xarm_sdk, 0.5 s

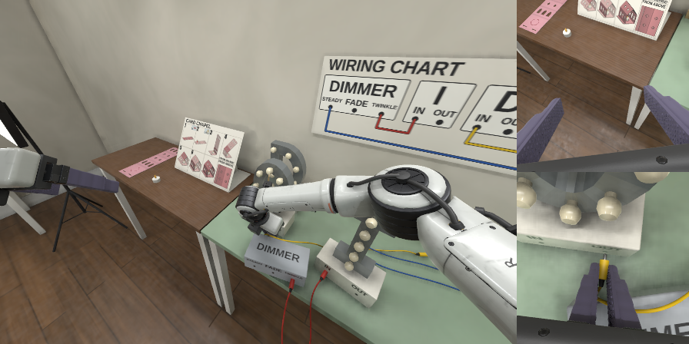R 578 -23 42, 34 -22 -91, -54 -84 0, 12. L 441 380 349, 67 6 -74, 9 -100 0, 111. Base. Head 2 34. Camera 159 3 588, 83 3 -56, 3 -100 0
right.set_servo_cartesian([578.4, -23.3, 41.7, 179.8, -24.2, -32.4])
right.set_gripper_position(77)
left.set_servo_cartesian([441.0, 380.0, 349.2, 180.0, -42.2, 5.1])
left.set_gripper_position(737)
base.move(0.0, 0.0, 0.0)
head.move(2.0, 34.1)

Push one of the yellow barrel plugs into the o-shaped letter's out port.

right.set_servo_cartesian([584.0, -26.8, 34.4, 179.9, -24.4, -32.4])
right.set_gripper_position(1)
left.set_servo_cartesian([440.9, 380.1, 349.2, 180.0, -42.2, 5.1])
